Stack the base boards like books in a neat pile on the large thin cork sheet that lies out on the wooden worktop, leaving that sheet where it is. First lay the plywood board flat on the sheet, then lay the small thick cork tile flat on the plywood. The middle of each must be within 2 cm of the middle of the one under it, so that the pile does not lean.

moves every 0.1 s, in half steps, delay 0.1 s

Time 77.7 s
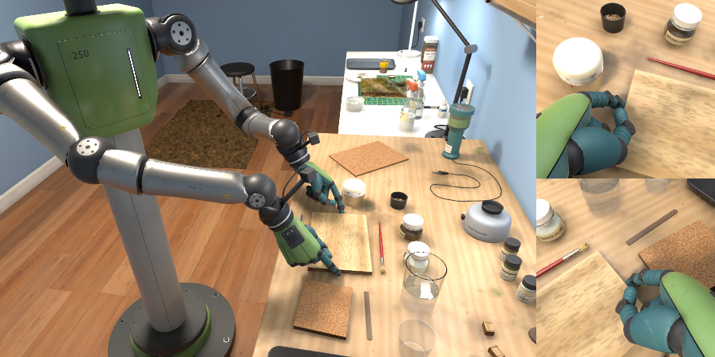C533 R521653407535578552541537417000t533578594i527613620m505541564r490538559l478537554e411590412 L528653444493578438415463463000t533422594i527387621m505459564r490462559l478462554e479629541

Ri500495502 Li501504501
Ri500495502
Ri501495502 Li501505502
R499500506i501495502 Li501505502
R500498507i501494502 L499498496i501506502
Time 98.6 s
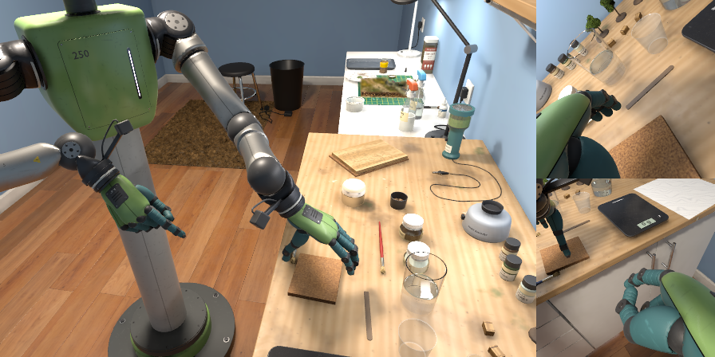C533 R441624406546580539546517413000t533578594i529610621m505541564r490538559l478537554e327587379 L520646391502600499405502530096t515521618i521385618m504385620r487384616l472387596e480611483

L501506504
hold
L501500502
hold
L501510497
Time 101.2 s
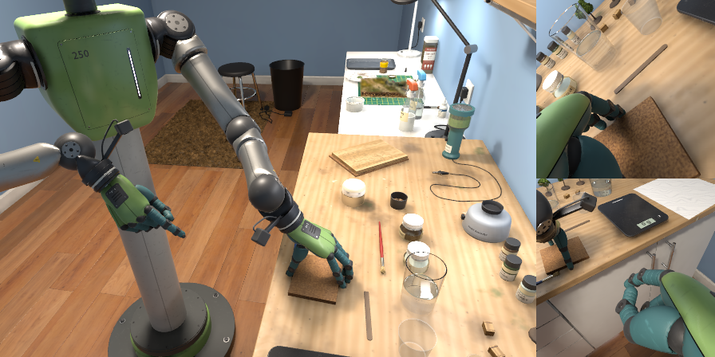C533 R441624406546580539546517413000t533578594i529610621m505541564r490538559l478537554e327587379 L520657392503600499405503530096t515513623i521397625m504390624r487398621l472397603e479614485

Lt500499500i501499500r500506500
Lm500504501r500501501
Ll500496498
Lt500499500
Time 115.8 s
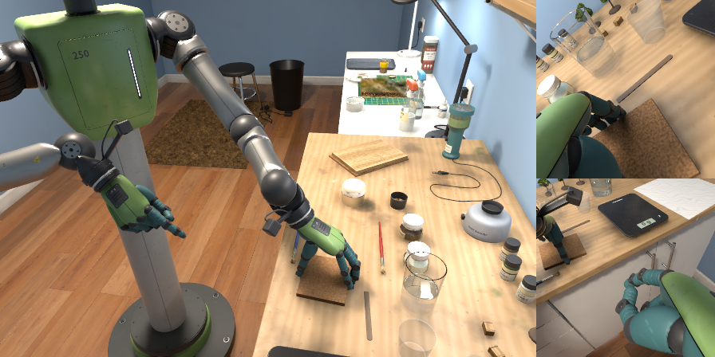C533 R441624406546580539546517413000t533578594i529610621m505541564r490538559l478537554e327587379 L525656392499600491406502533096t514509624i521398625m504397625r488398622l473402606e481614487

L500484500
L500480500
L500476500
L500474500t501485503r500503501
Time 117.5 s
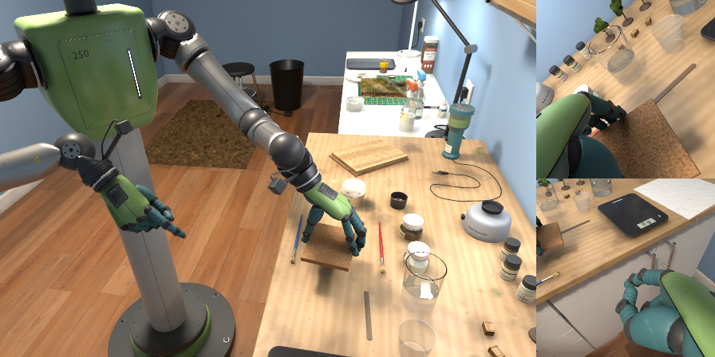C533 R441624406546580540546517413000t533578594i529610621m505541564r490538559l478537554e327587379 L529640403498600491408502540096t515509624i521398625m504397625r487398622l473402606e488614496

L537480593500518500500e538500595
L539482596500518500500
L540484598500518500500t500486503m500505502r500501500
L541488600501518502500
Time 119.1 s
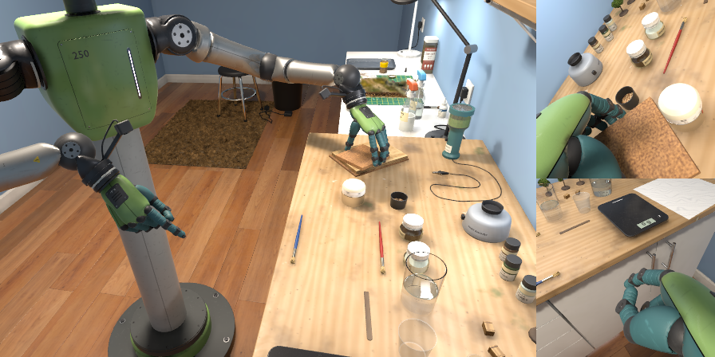C533 R441624406546580539546517413000t533578594i529610621m505541564r490538559l478537554e327587379 L564635489494600494443502582096t515509624i520398625m504398626r488398623l472402606e498595573

L538518595500518500500
L537522593500516500500
L534526585500516500500
L529530570501514502500
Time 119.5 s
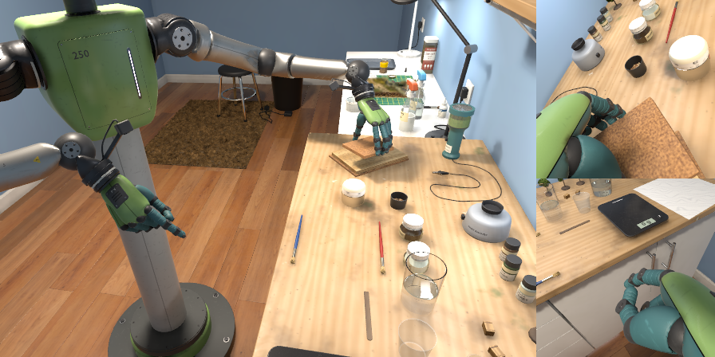C533 R441624406546580539546517413000t533578594i529610621m505541564r490538559l478537554e327587379 L572639509493600494454502589096t515509624i520398625m504398625r488398623l472402606e495592578

L523532557502512499500
L516534540502508499500
L511536524
L505534511
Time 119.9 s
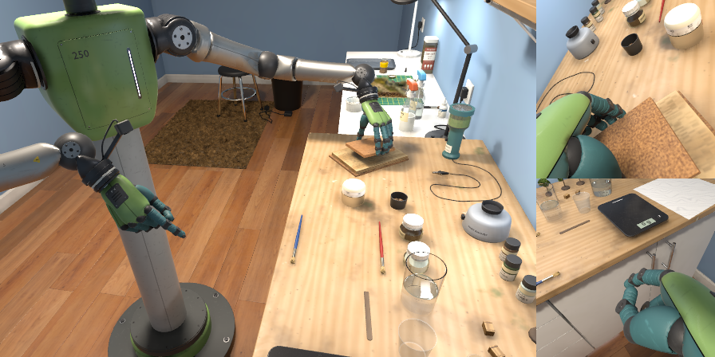C533 R441624406546580539546517413000t533578594i529610621m505541564r490538559l478537554e327587379 L576646520492600495461502592096t515509624i520398625m504398625r488398623l472402606e496594576

L501526502
L500518500
L500512500
L500506500
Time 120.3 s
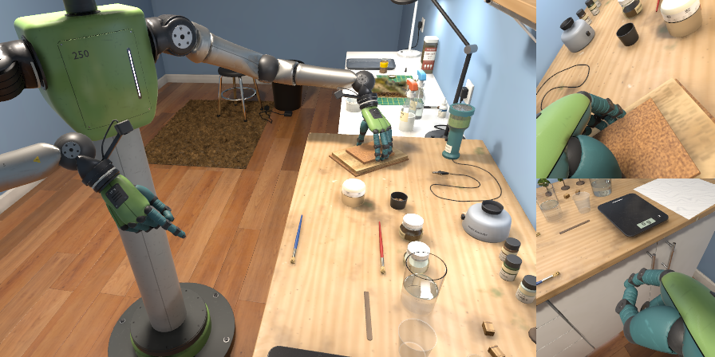C533 R441624406546580539546517413000t533578594i529610621m505541564r490538559l478537554e327587379 L577651521492600495461502592096t515509624i520398625m504398625r488398623l472402606e496597574

L500506500500502500500
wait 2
Lt499490502i500507502
Lt500497501i500502501m500501500r500501500
Lt500501500i500499500m500499500r500499500
Lt500501500m500498500r500498500l500499499
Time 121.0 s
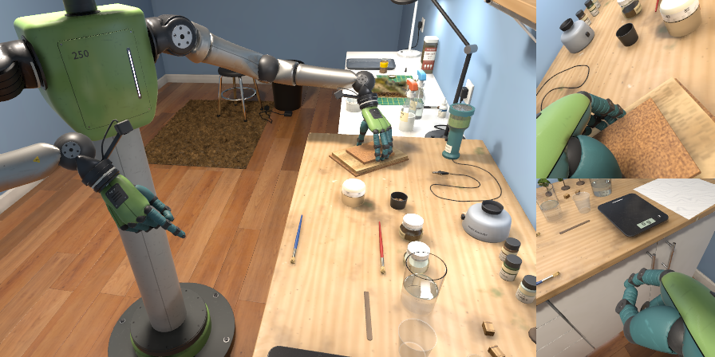C533 R441624406546580539546517413000t533578594i529610621m505541564r490538559l478537554e327587379 L577651521493600495462502592096t516510624i521397625m504398625r488398623l472402606e496597574

Lt500501499i500499499m500497500r500497500l500498499
Lt500502499i500498499m500497500r500497499l500497499
Lt500506498i500494497m500493499r500494497l500494497
Lt499510494i500486493m500488495r500492495l500490494
Lt497511494i500483489m500484492r500488493l499486491
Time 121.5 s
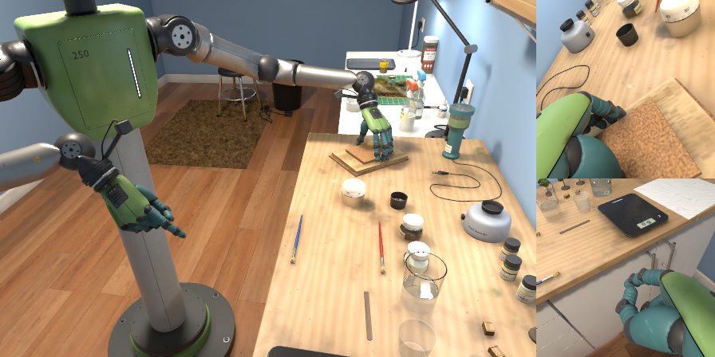C533 R441624406546580539546517413000t533578594i529610621m505541564r490538559l478537554e327587379 L577652521493600495462502592096t516514622i521397625m504395625r488394622l472399604e496597574

Lt498507496i500491494m500488493r500492496
Li501496496m500496497
L500500500i501500500m500502501
Lr500499500
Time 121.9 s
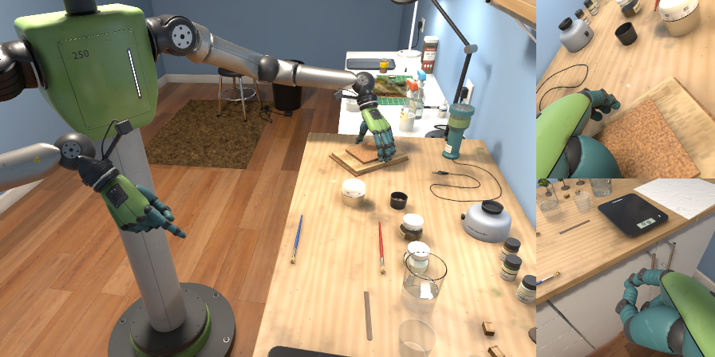C533 R441624406546580539546517413000t533578594i529610621m505541564r490538559l478537554e327587379 L577652521493600495462502592096t513524618i521384618m504380617r488383616l472388597e496597574

Lt501499499
hold
hold
L500498500
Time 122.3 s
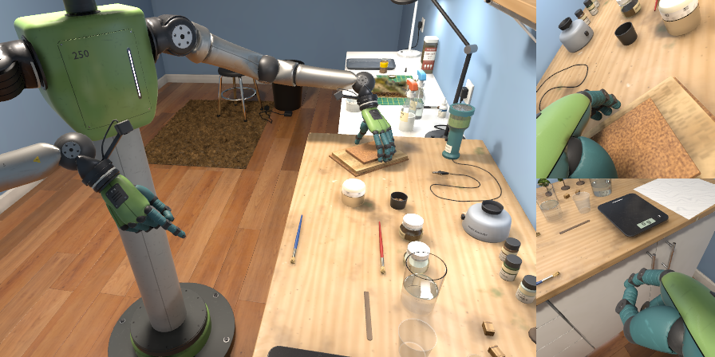C533 R441624406546580539546517413000t533578594i529610621m505541564r490538559l478537554e327587379 L577652521493600495462502592096t515522617i521384618m504383619r487382616l472387596e496597574

L500484500
L498468501
L496454501
L492446503
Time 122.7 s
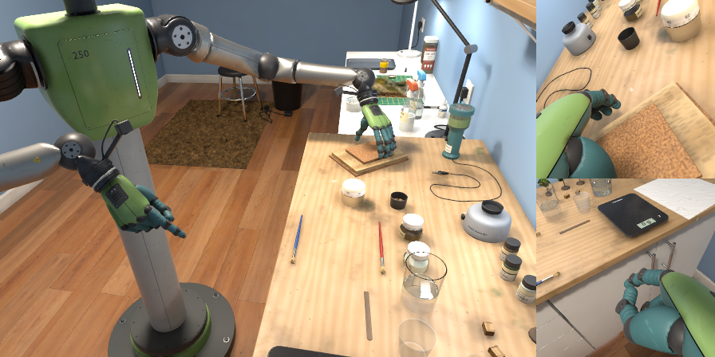C533 R441624406546580539546517413000t533578594i529610621m505541564r490538559l478537554e327587379 L577647521493600495462502592096t515522617i521384618m504383619r487382616l472387596e496596575

L479436504
L464428507
L444434510
L429444513
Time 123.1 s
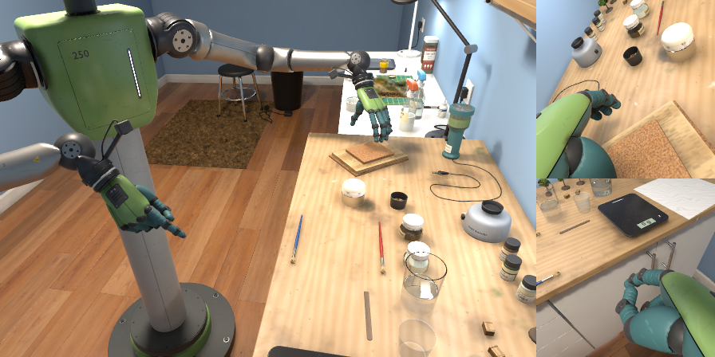C533 R441624406546580540546517413000t533578594i529610621m505541564r490538559l478537554e327587379 L571633522493600495462502592096t515522617i521384618m504383619r487382616l472387596e493590583

L416458514
L413472516
L417484516
L425492513
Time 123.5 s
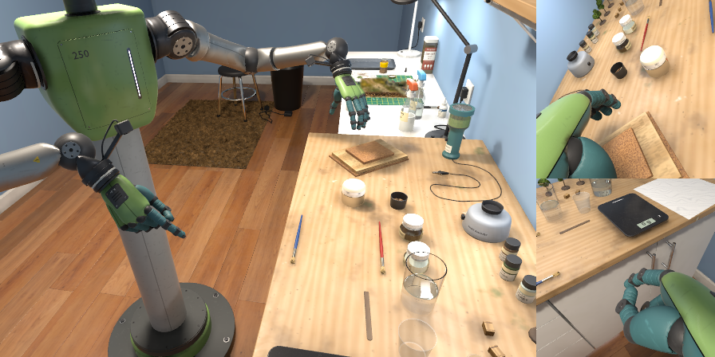C533 R441624406546580540546517413000t533578594i529610621m505541564r490538559l478537554e327587379 L553625525493600495462502592096t515522617i521384618m504383619r487382616l472387596e481594592

L437496510
L451498508
L472500504
hold
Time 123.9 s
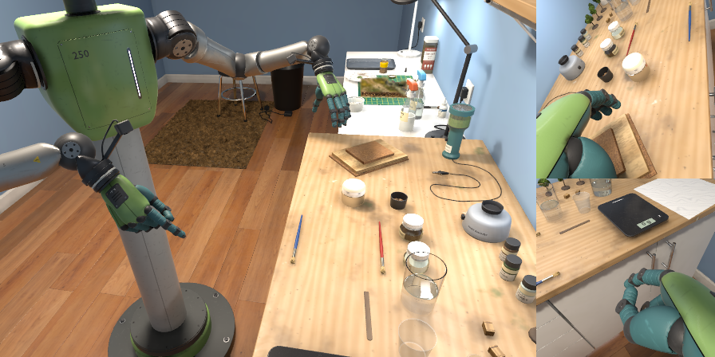C533 R441624406546580540546517413000t533578594i529610621m505541564r490538559l478537554e327587379 L540624527493600495462502592096t515522617i521384618m504383619r487382616l472387596e470600596

L500500500
hold
hold
hold
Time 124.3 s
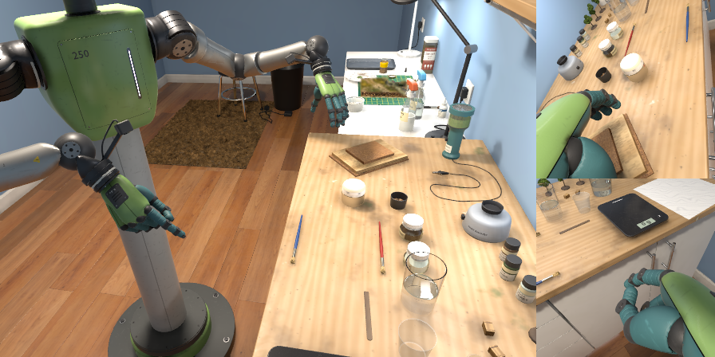C533 R441624406546580539546517413000t533578594i529610621m505541564r490538559l478537554e327587379 L540624527493600495462502592096t515522617i521384618m504383619r487382616l472387596e469600596

hold
hold
hold
hold
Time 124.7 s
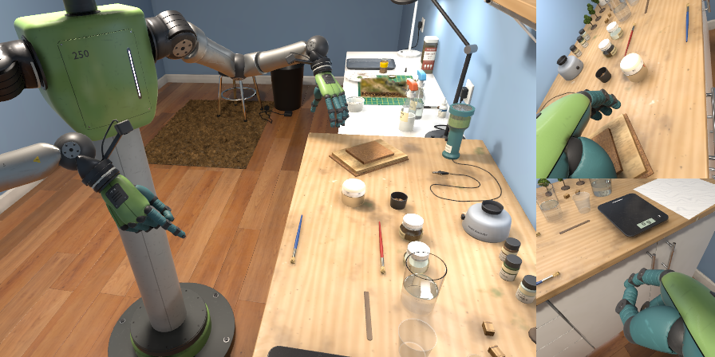C533 R441624406546580539546517413000t533578594i529610621m505541564r490538559l478537554e327587379 L540624527493600495462502592096t515522617i521384618m504383619r487382616l472387596e469600596

hold
hold
hold
hold
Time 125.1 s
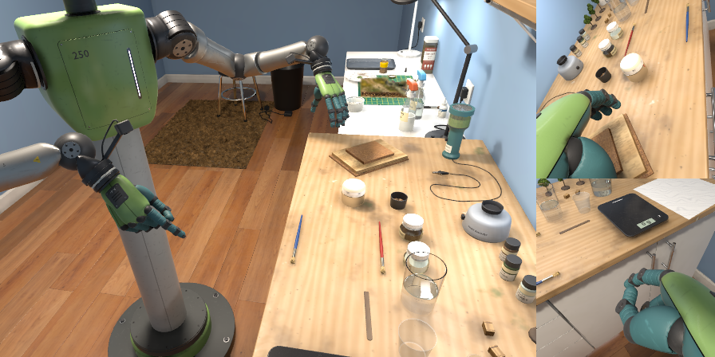C533 R441624406546580539546517413000t533578594i529610621m505541564r490538559l478537554e327587379 L540624527493600495462502592096t515522617i521384618m504383619r487382616l472387596e469600596

done
